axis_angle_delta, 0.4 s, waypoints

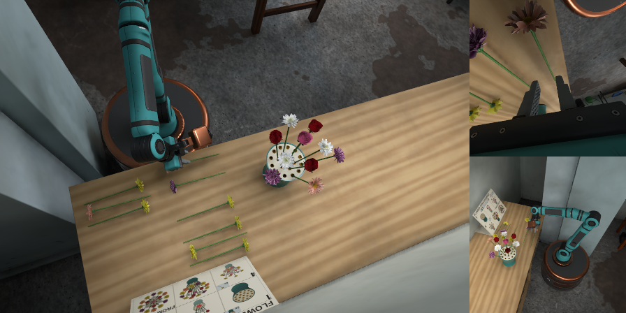R 442 -28 894, 4 51 -86, -96 27 11, 28. Base. Camera 832 -184 1968, -26 28 -92, 51 85 11

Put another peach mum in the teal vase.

position: -0.2 3.2 -7.6; rotation: -0.07 -0.79 0.62 8.1
base: 0.0 0.0 0.0
